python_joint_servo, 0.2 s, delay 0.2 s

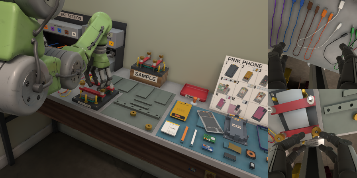R joints -22 -23 88 43 127 138 -117, 456 -41 102, 0 0 -100, -5 -100 0, 34, tips 19 -25 147, 18 25 147, -18 24 146, -18 -24 146. L joints 34 10 75 23 128 137 -146, 496 480 145, 0 0 -100, 50 -87 0, 126, tips 18 74 147, 18 -74 147, -18 -74 147, -18 74 147. Torso joints 742. Base. Camera -122 -545 498, 77 43 -46, 54 -84 11
right.servo_j([-0.391, -0.393, 1.528, 0.756, 2.225, 2.415, -2.048])
right.gripper.move(0.034)
right.move_thumb(0.019, -0.025, 0.147)
right.move_index(0.018, 0.025, 0.147)
right.move_middle(-0.018, 0.024, 0.146)
right.move_ring(-0.018, -0.024, 0.146)
left.servo_j([0.597, 0.168, 1.310, 0.400, 2.233, 2.399, -2.557])
left.gripper.move(0.126)
left.move_thumb(0.018, 0.074, 0.147)
left.move_index(0.018, -0.074, 0.147)
left.move_middle(-0.018, -0.074, 0.147)
left.move_ring(-0.018, 0.074, 0.147)
torso.move(0.742)
base.move(0.000, 0.000, 0.000)

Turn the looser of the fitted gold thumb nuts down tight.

right.servo_j([-0.343, -0.420, 1.532, 0.770, 2.231, 2.398, -2.623])
right.move_middle(-0.018, 0.023, 0.146)
right.move_ring(-0.018, -0.025, 0.146)
left.servo_j([0.597, 0.168, 1.307, 0.402, 2.235, 2.396, -2.555])
torso.move(0.743)
